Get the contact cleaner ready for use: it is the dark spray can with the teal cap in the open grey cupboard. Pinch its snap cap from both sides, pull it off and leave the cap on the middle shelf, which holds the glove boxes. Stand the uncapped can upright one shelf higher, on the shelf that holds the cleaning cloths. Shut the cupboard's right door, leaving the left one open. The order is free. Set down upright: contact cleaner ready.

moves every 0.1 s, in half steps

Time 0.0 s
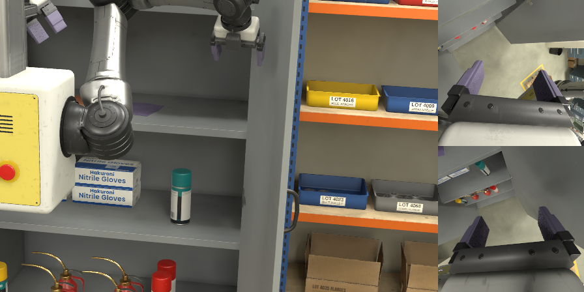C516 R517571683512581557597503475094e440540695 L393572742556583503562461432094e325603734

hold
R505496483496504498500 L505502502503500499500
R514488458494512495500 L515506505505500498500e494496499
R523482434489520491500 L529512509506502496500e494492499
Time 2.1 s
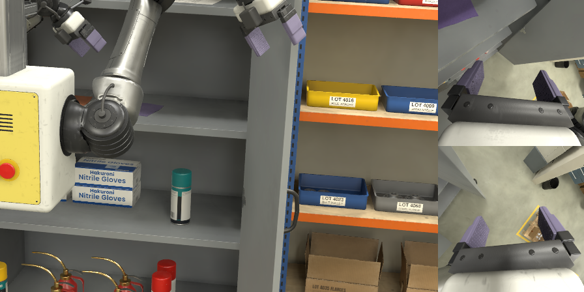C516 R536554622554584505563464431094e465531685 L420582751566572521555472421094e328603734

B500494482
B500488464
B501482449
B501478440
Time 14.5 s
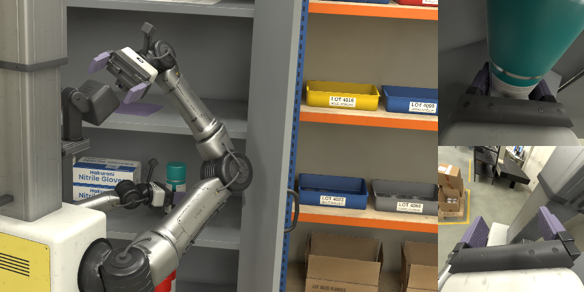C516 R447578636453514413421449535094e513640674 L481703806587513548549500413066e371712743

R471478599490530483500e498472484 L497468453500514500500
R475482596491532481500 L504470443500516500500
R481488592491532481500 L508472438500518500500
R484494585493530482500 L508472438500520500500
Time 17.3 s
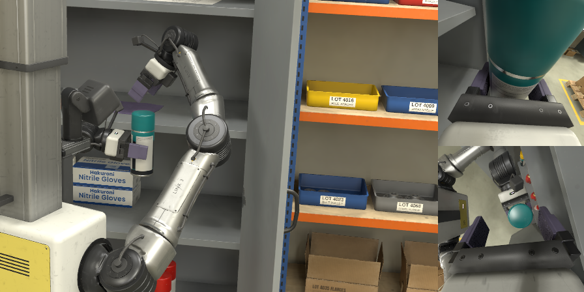C516 R454608734445582515529501596094e501618665 L461647737599513492492500400066e346684750

R505508513501506494500 L495488491500502500500
L499496497
R500500500
hold
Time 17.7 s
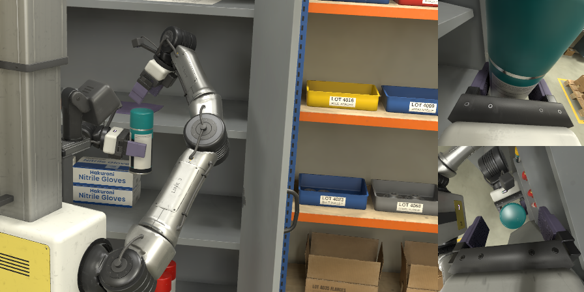C516 R455609736449584518533500595094e501618665 L460645736599513490490500400066e346684750

R500504500
R495520502
R489540504
R487550505
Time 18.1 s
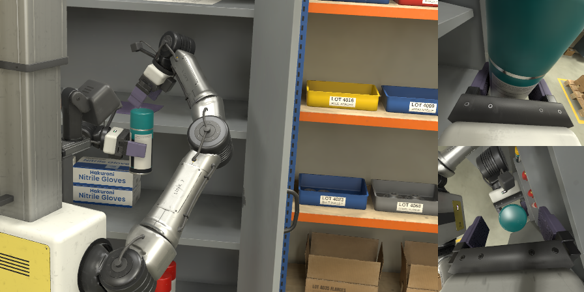C516 R454614737449584518533500595094e503620665 L460645736599513490490500400066e346684750

R487552505
R491550505
R495542502e519512496
R497534501
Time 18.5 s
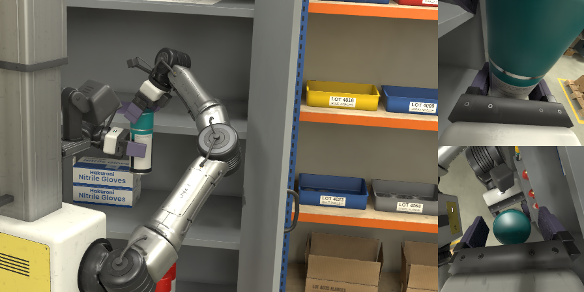C516 R452624737449584518533500594094e509624665 L460645736599513490490500400066e346684750

R497526501
R499516502
hold
R500498500
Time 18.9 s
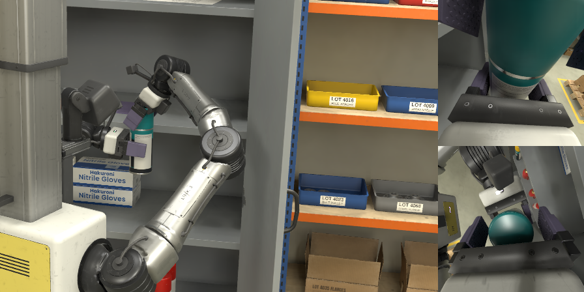C516 R451628738449584518533499595094e510625665 L460645736599513490490500400066e346684750

R500498500500500500460
R500498500500500500460
R500500500500500500460
R500500500500500500460
R500500500500500500460
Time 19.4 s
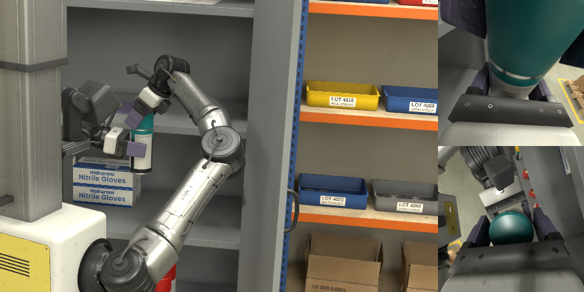C516 R451628737449584518533499595073e510625665 L460645736599513490490500400066e346684750

R500500500500500500460
R500500500500500500460
R500500500500500500490
R500498500500500500490
R500490500500500500490
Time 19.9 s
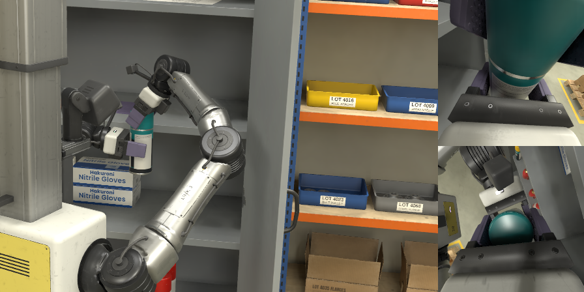C516 R451628737449584518533500595066e510625665 L460645736599513490490500400066e346684750

R500476500
R500456500
R500444500
R499450502
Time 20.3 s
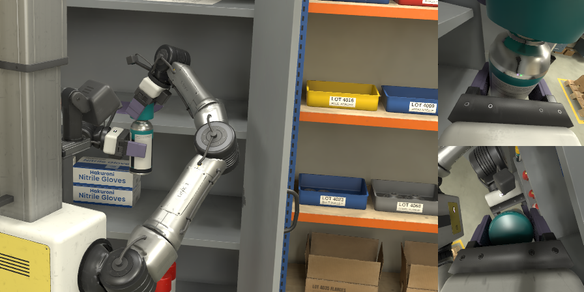C516 R451621737449584518533500595066e506622666 L460645736599513490490500400066e346684750

R500460500
R500478500
R500492500
hold
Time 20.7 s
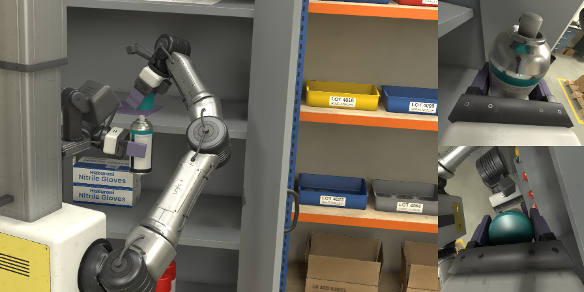C516 R451614737449584518533500595066e502620666 L460645736599513490490500400066e346684750

hold
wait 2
R499492487500508500500
R500484471500516500500 L500496504500498500500
R502476457500522500500 L505478524498490499500
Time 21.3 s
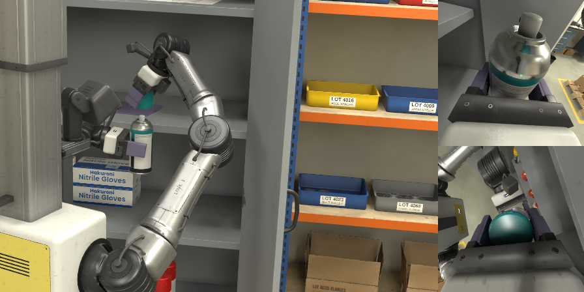C516 R451612734450584521538499592066e504618663 L460645736599513491491500400066e346683750

R502474451499526502500 L510458546498480499500
R501472452500526500500 L516442568501472498500
R501476459500522500500e514474454 L517432580503466499500
R500484470500516500500 L515428583500464500500
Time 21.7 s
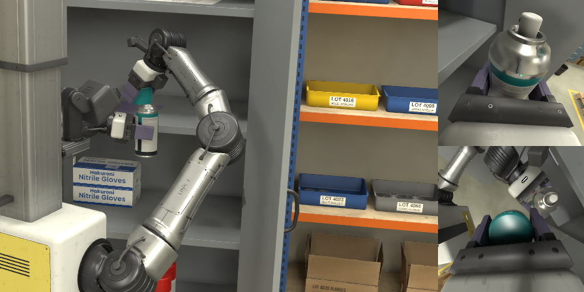C516 R451607724455584530555499584066e509613653 L463634750599512510510500400066e351675750

R501488478500510500500 L515426583500462500500
R500494489 L516428586501462498500
L517432589501462498500
L520442592500464500500
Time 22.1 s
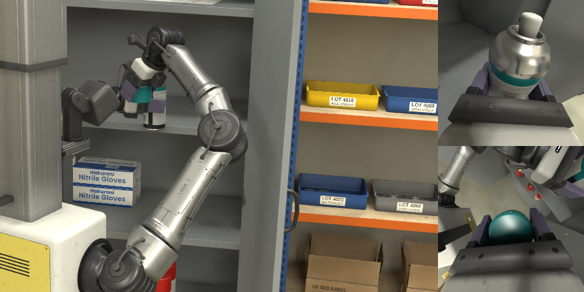C516 R451605721456584532558499581066e510611650 L467619768592512536537500407066e360664749

L525456596500464500500
L530472601501462498500
L530488599501464498500e559468485
L526504584500472500500
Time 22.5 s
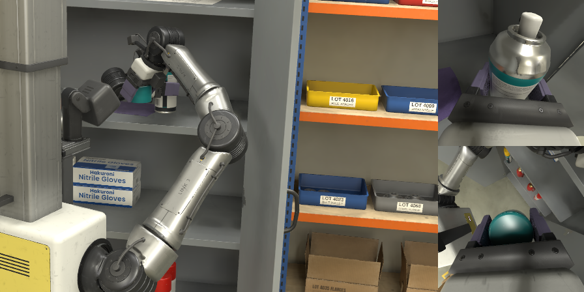C516 R451605721456584532558499581066e509611650 L473612789580512559560500420066e372655746

L520516564500478500500
L512528538500486500500
L504534515
L500534504
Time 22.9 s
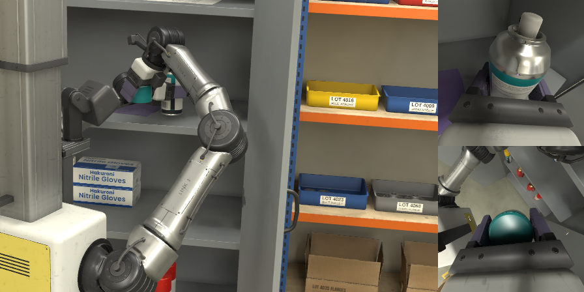C516 R452605721456584532558499581066e509611650 L476616798573512567568499426066e377657746

L500530500
L500518500
hold
hold
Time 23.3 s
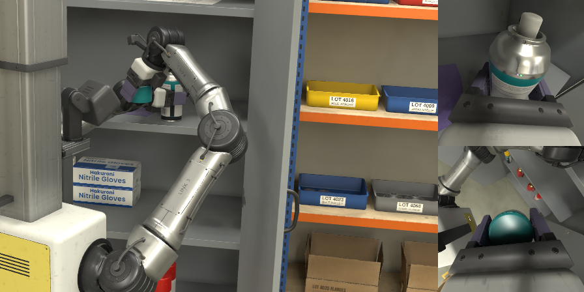C516 R451605721456584532558499581066e509611650 L476621798573512567568500426066e376659747

L502500501500500500528
hold
L500500500
hold
hold
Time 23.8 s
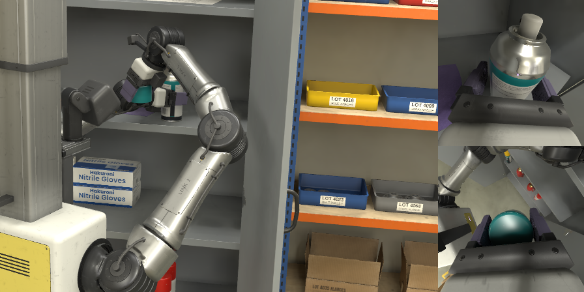C516 R451605722456584532558499581066e510611650 L476621798573512567568500426085e376659747

hold
hold
hold
R502514505500506500500 L491500491
